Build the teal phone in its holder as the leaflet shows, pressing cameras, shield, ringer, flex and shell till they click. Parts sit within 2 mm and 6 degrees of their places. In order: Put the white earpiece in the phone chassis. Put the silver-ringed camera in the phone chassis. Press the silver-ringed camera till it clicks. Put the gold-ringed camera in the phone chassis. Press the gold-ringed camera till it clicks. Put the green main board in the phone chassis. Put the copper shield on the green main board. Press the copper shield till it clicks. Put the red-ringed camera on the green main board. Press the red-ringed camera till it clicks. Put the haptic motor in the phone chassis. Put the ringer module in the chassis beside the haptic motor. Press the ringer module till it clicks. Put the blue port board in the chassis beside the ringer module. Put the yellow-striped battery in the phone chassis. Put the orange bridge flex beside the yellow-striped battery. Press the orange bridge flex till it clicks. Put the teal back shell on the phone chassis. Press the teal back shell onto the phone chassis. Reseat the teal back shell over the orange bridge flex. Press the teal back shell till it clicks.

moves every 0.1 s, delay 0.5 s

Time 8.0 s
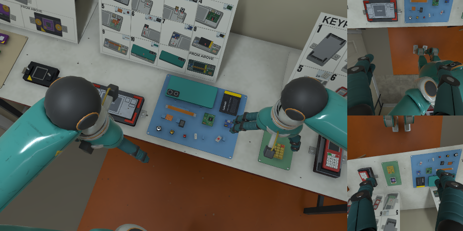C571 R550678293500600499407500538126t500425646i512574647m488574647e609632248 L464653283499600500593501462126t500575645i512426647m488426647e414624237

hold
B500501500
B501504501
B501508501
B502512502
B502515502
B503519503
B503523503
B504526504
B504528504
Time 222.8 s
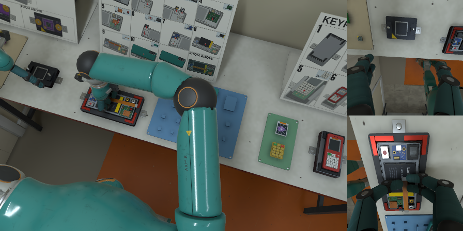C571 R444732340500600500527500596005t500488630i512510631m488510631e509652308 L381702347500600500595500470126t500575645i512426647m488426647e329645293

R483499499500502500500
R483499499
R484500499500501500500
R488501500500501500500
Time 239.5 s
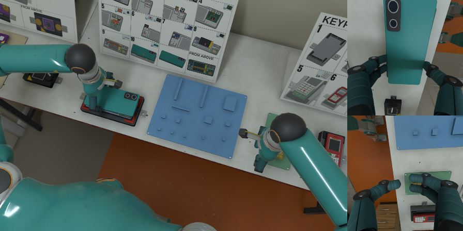C571 R557715292499600500530500595015t500483630i512515631m488515631e586653222 L440724340500600499472499404072t500546645i512456646m488456646e366676340

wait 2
L502503499
L504506498
L505508498
L505508499
L503506499
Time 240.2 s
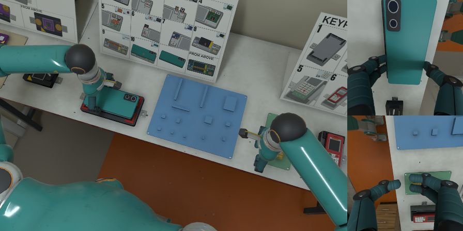C571 R557715292500600500530500595015t500483630i512515631m488515631e586653222 L440724340500600499471499404072t500546645i512456646m488456646e366676340

L502505499500500499500
hold
L500502500
hold
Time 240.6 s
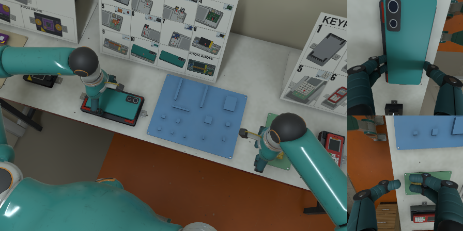C571 R557715292500600500530500595015t500483630i512515631m488515631e586653222 L441727340500600499470499404072t500546645i512456646m488456646e368678341

hold
hold
hold
hold
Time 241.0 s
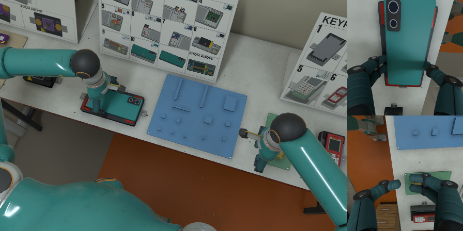C571 R557715292500600500530500595015t500483630i512515631m488515631e586653222 L442728340501600499470499404072t500546645i512457646m488456646e368679341

L499502501500499501500
L497503502
hold
L498502501500499500500
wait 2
L497502501
L496502501499499500500
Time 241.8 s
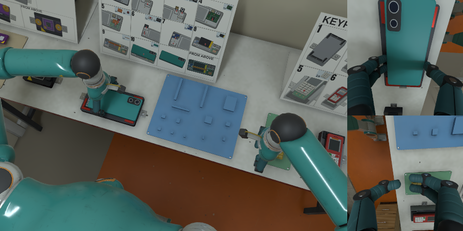C571 R557715292499600500530500595015t500483630i512515631m488515631e586653222 L441729340500600499471499404072t500546645i512457646m488456646e367679341

hold
L498503501
hold
hold
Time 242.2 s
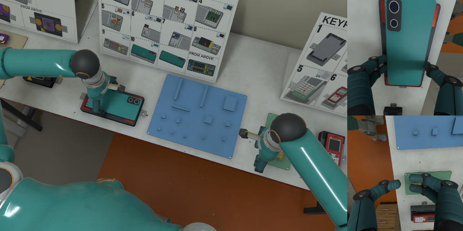C571 R557715292499600500530500595015t500483630i512515631m488515631e586653222 L441729340500600499472499404072t500546645i512457646m488456646e367679340

Lt500493500i500504500m500505500
Lt500498500i500502500m500502500
Lt500501500i500499500m500499500
Lt500502500i500498500m500498500
Lt500503500i500497500m500497500
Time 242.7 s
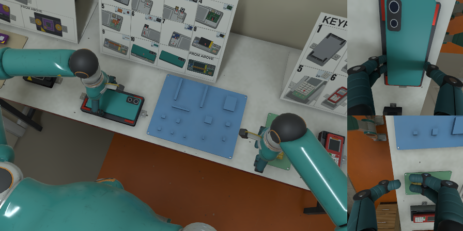C571 R557715292499600500530500595015t500483630i512515631m488515631e586653222 L441729340501600499472499404073t500547645i512456646m488456646e366679340

Li500497500m500497500
hold
Li500497500m500497500
hold
Lm500497500
hold
L499499500m500497501
L499496501
L500492501
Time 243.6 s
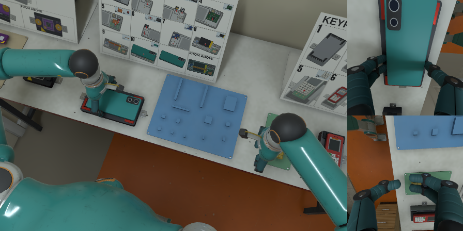C571 R557715292500600500530500595015t500483630i512515631m488515631e586653222 L440729340500600499472499404080t500550645i512453646m488453646e366679340

L501489501t500499500m500501500
L506490508m500502500
L512493516
L516497520501500501500
L516499521e520497507
L514500517
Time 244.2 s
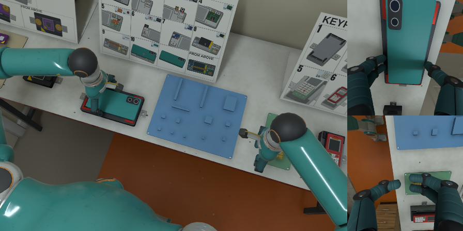C571 R557715292500600500530500595015t500483630i512515631m488515631e586653222 L440727340500600498473499404082t500550645i512452646m488450647e366678340

L510501512501500500500
L506501507
L503502504
L501501502501500500500
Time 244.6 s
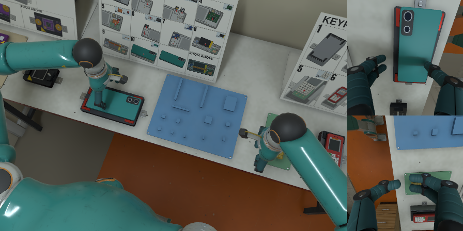C571 R557715292500600500530500595015t500483630i512515631m488515631e586653222 L446724347500600499473499404080t500549645i512452646m488451647e374677343

hold
hold
hold
hold
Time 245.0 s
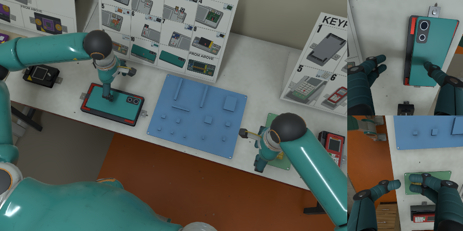C571 R557715292500600500530500595015t500483630i512515631m488515631e586653222 L449725352499600499473499404080t500549645i512452646m488451647e377677344

L500501499501500499500
L499501498502500499500
L499503498
L500506499
L500509500
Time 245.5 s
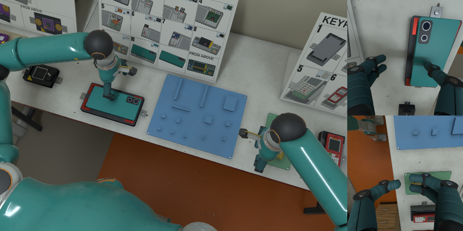C571 R557715292500600500530500595015t500483630i512515631m488515631e586653222 L450725352499600500473500404080t500549645i512452646m488451647e377677344

L500511500
L500512500t500500501
L499513500
hold
